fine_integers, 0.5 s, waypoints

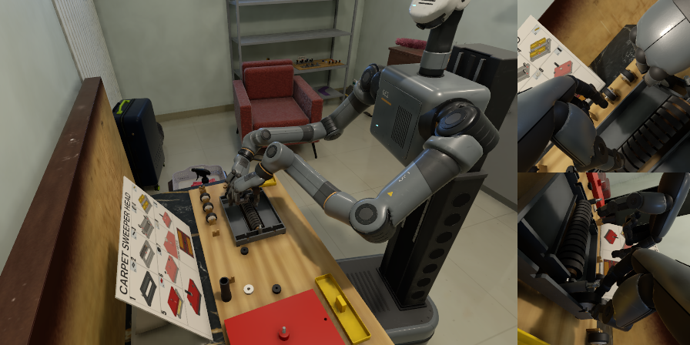R 641 -145 64, 64 16 -75, 4 97 24, 2, tips 17 33 124, 24 58 125, 6 45 66, -13 42 59. L 596 -28 88, 9 6 -99, -100 0 -9, 46, tips 17 -5 124, 28 -91 125, 6 -44 75, -13 -40 67. Base. Camera 633 766 748, -10 -82 -56, -99 13 -3
64125,-14540,6410,1624,24360,2794,247,1696,3251,12364,2450,5824,12493,560,4473,6576,-1344,4198,5854,59603,-2832,8768,-21506,21403,-302,4603,1690,-520,12377,2761,-9119,12522,560,-4426,7534,-1309,-4010,6658,0,0,0

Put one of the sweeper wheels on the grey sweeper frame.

64118,-14651,5378,1631,24367,2790,3,1835,3812,12229,2348,5200,12284,560,4472,6586,-1356,4194,5864,66065,-3316,8768,-13121,23360,-493,1707,1690,-2425,12382,2562,-6874,12518,560,-4424,7522,-1317,-4032,6639,-1,0,-1
